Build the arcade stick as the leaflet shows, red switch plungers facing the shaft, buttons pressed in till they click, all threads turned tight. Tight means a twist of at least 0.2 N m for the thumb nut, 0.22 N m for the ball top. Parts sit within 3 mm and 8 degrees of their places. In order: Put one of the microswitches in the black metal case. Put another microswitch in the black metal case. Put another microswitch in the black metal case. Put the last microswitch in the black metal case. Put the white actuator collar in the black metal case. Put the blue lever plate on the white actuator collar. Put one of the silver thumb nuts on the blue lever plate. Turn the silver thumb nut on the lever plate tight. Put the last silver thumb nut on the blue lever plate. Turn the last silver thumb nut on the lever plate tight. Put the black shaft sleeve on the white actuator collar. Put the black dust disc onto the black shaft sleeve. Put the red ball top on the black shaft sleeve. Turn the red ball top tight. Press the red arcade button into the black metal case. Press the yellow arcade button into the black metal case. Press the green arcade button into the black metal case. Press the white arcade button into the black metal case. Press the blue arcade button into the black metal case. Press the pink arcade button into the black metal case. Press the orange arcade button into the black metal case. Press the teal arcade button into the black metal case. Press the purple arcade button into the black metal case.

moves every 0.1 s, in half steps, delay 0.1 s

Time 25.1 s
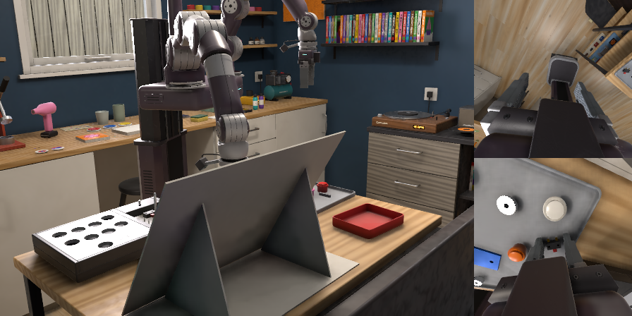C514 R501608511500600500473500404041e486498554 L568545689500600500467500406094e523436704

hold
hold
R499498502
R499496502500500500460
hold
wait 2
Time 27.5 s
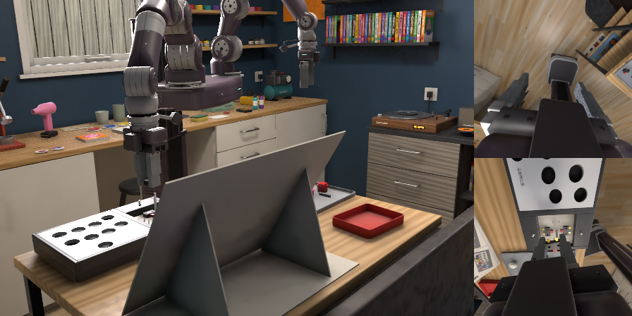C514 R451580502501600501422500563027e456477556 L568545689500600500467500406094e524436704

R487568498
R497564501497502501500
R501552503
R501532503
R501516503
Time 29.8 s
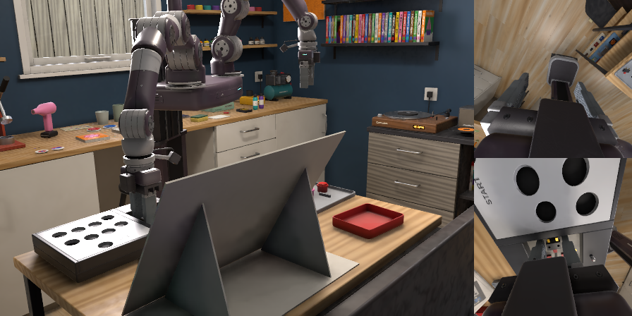C514 R449602501500600500428500569033e454495550 L568545689500600500467500406094e524436704

hold
hold
hold
R499474502
R501446503
R501418503
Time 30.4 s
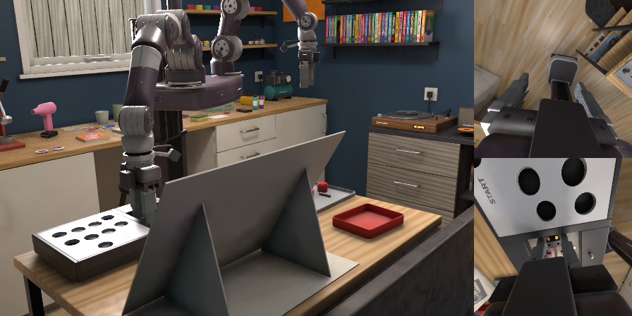C514 R449598501500600500428500569033e454493551 L568545689500600500467500406094e524436704

R501402506500498500500
R507406512500488500500
R516424523502478501500
R536448543502466501500
R558466565502458501500
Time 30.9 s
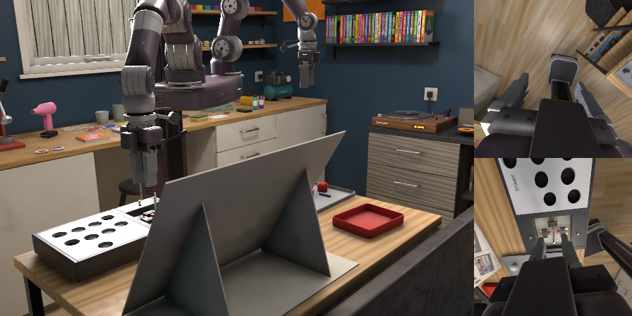C514 R451577504500600499421500561033e455476557 L568545689500600500467500406094e524436704

R576488584503452499500
R586504595503448499503
R588512599503446499500
R588516599501444498500
R588518599501444498500
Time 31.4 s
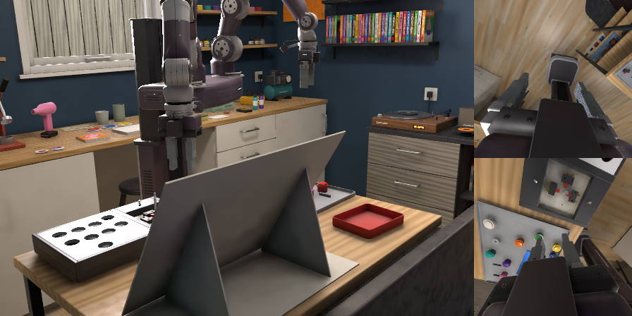C514 R472576526499600499402500520036e466463567 L568545689500600500467500406094e524436704

R587518601503444499500
R589518602503444499500
R590518600501446498500
R589518602501446498500e570496532 Le500502500
R589518602501444498500
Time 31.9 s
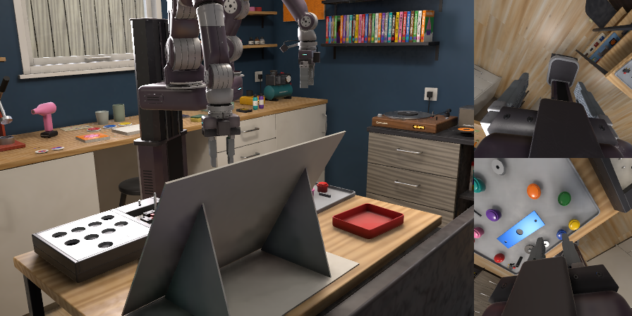C514 R494581552499600499404499471036e482460576 L568545689500600501467500406094e524436704

R589518602501444498500
R588518599501444498500
R589518602503444499500
R589518602501444498500
R587518601501446498500
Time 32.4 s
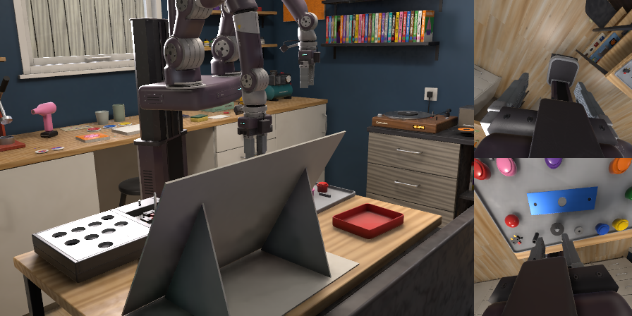C514 R517586577499600499431499428036e501461589 L568545689500600500467500406094e523436704

R583522596504448498500
R572532583504452498500
R557540566501460498500
R535544542501474498500
R515544522
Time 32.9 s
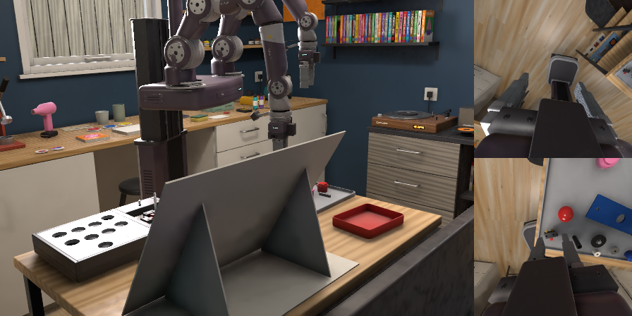C514 R536594597499600499465499406036e517469604 L568545689500600500467500406094e523436704

R504532508501496498500
R501516503
R499506502
hold
hold
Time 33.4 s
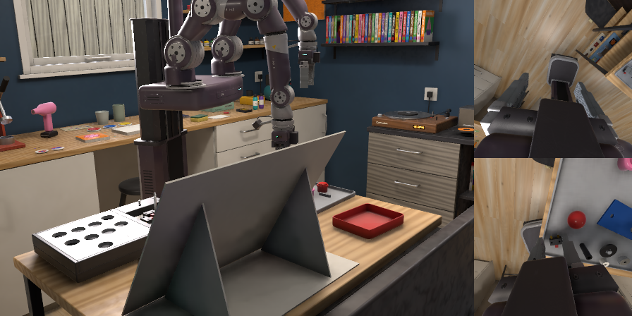C514 R537601599500600500468500405036e521475605 L568545689500600500467500406094e523436704

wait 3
R498498499
hold
R498500499
hold
hold
R496512499
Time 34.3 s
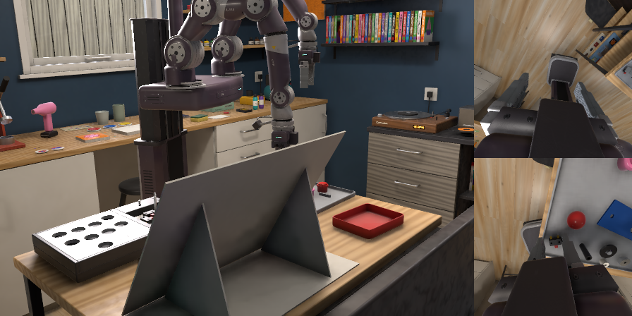C514 R537601599500600500468500405036e521475604 L568545689499600500467500406094e523436704

R492524497500502500500
R492526497
R497520498
hold
hold
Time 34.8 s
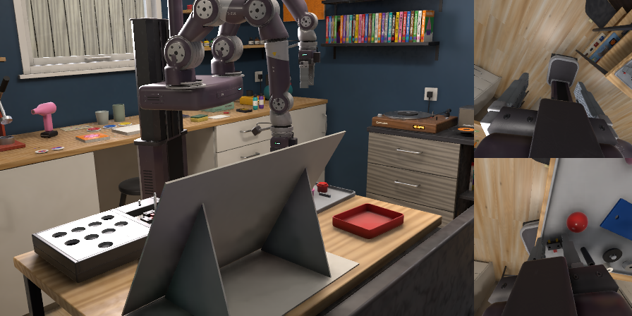C514 R536605598500600500467500405036e523479603 L568545689500600500467500406094e523436704

hold
R498502499
R498500499500500500464
hold
R497498501
